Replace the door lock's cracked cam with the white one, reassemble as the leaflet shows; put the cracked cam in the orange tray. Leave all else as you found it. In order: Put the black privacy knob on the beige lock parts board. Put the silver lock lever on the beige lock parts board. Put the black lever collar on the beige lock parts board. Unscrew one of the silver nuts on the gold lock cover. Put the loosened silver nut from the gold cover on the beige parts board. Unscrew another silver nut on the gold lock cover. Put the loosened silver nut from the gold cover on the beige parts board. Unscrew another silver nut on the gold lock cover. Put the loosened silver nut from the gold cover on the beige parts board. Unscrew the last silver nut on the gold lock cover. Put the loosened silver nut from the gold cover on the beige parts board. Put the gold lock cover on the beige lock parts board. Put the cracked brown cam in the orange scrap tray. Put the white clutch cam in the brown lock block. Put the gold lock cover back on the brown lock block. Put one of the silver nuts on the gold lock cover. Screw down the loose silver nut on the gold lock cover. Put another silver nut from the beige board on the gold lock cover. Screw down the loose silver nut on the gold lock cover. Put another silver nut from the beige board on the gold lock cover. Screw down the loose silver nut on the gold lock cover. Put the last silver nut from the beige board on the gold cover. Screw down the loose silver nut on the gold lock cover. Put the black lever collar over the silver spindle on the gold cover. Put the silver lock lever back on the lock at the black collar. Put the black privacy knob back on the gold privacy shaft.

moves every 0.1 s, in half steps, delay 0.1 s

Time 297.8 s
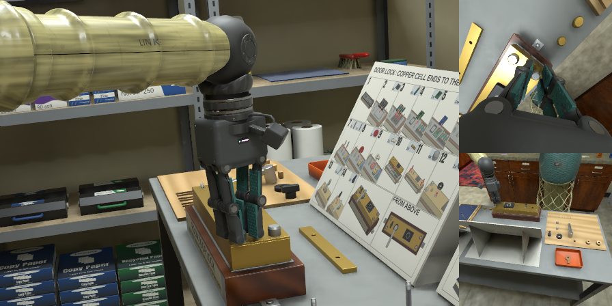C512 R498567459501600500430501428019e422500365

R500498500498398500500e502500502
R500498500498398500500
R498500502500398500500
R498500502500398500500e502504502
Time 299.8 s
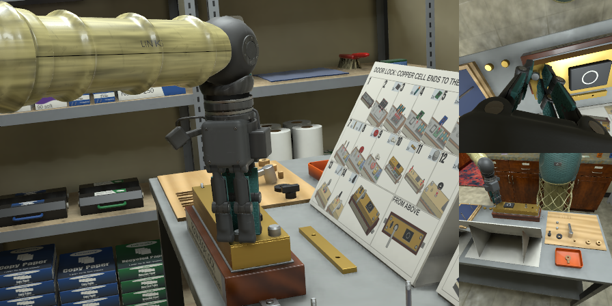C512 R498567459501600500500500600019e422500365

R500498502500398500500
R500500502500418500500
R500500500500458500500
R498500500500488500481
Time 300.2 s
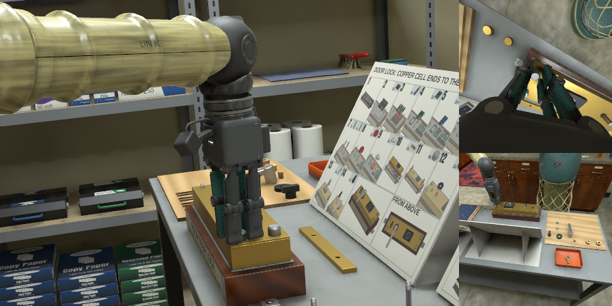C512 R498567459501600500455500589019e422501365

hold
hold
hold
R498498502500520500500
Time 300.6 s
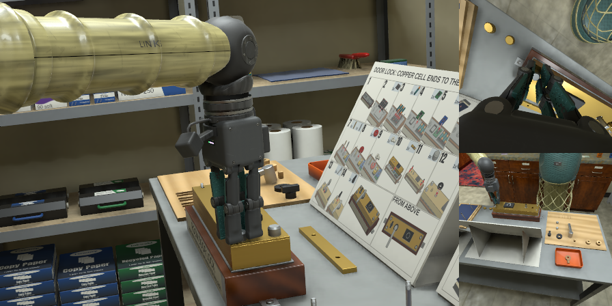C512 R498567458501600500454500589014e422501365

R498498502500560500500
R498498502500592500500e500502500
R498498502500604500500
R498498502500604500500
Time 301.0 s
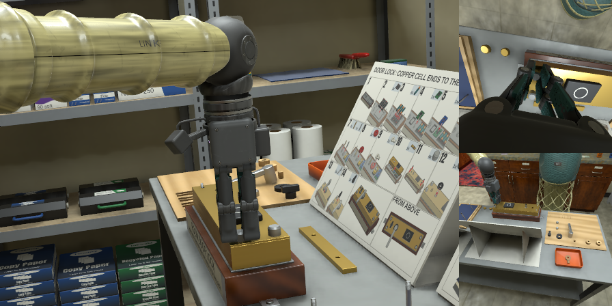C512 R498567458501600500512500599014e422501365

R498498502500604500500e502502502
R498498502500604500500
R498498502500604500500
R498498502500604500500e500500500
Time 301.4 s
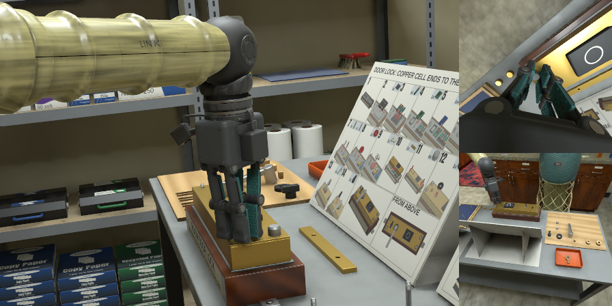C512 R498567459501600499578499562014e422500365

R498498502502604500500
R498498502502604500500
R498498502500602500500e502502502
R498498502500604502500
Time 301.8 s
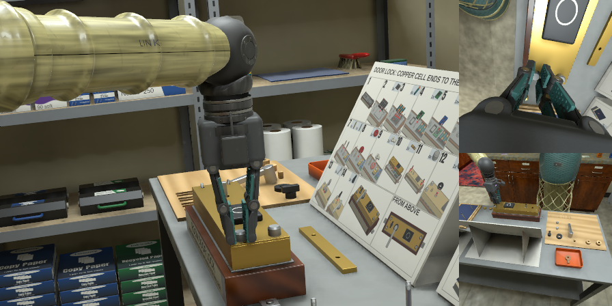C512 R498567459501600500599499490014e422501365

R498498502500604500500
R498498502500604500500e502502502
R498498502500604500500
R498498502502604500500
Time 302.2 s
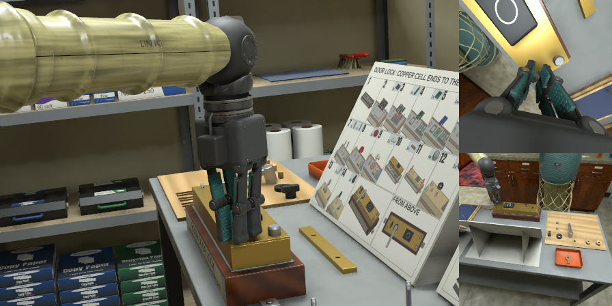C512 R498567459501600499556499417013e422501365

R498498502502604500500
R498498502500604500500e502504502
R498498502500604502500
R498498502502604500500
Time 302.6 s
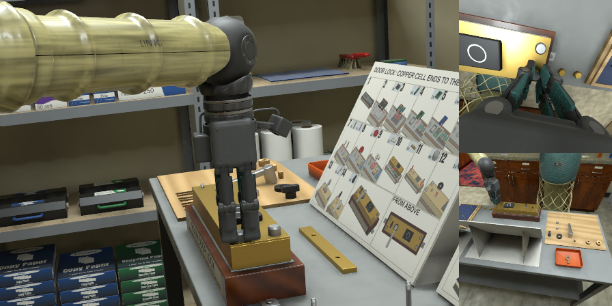C512 R498567458501600499491500400013e422500365

R498498502500604500500e497504496
R498498502500604500500
R498498502500596500500
R498498502502580500500
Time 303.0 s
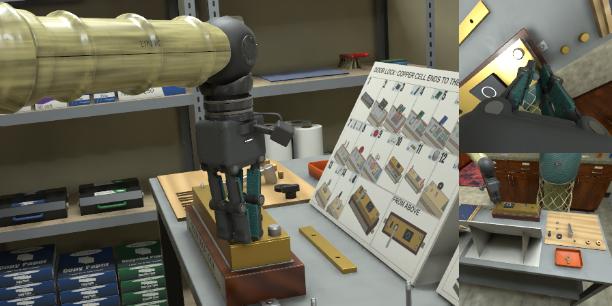C512 R498567459501600499421501439014e422500365

R498498502502556500500
R498498502500526500500
hold
hold
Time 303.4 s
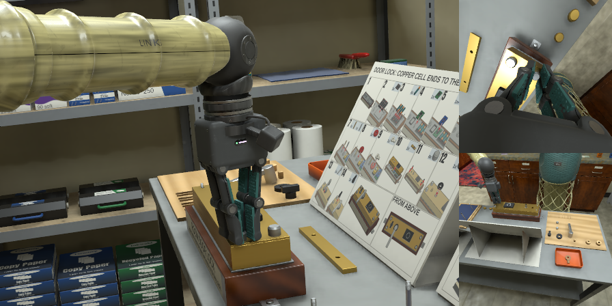C512 R498567459501600500411501454013e422500365

R498498502500520500500
R498498502500540500500
R498498502500546500500e500504500
R498498502500542500500
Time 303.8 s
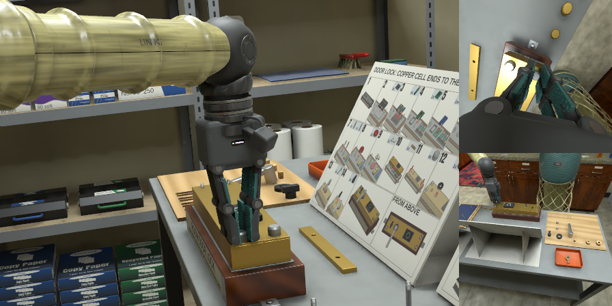C512 R498567459501600499403501476013e422500365

R498498502500528500500
hold
hold
R498498502502500502514
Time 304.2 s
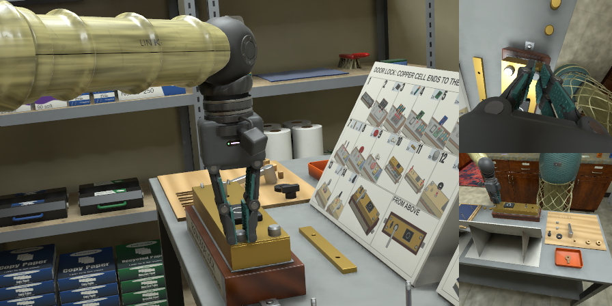C512 R498567459501600499401501488013e422500365

R498498502502500502509
hold
hold
R500496500
R500484500
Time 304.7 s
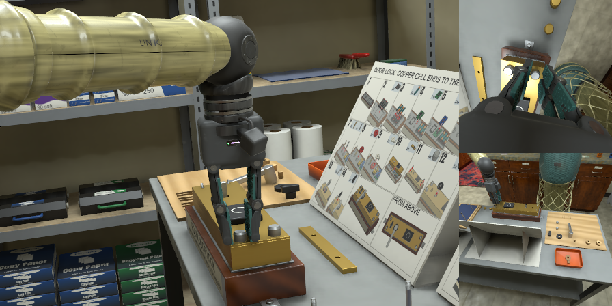C512 R498567459501600500401501488022e422500365

R500470502
R500452510498494498500
R498440523498484498506e514484510
R496444551500462500500e534486523
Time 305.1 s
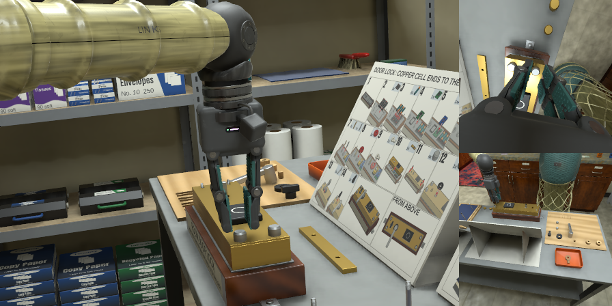C512 R498559460502600500401501485023e423497366

R495458578500442502500
R495474594498430502500
R494484598498426500500
R492492599500424500500e566484554
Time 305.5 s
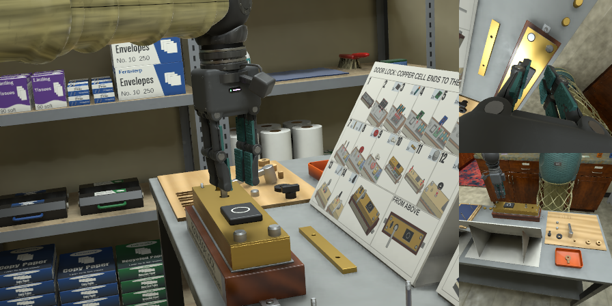C512 R497551477501600499417500444028e436492376

R492498599502424500500e567492560
R494504598502424500500e565494562
R494506600500424500500e566494566
R492508601500426500500e564496570
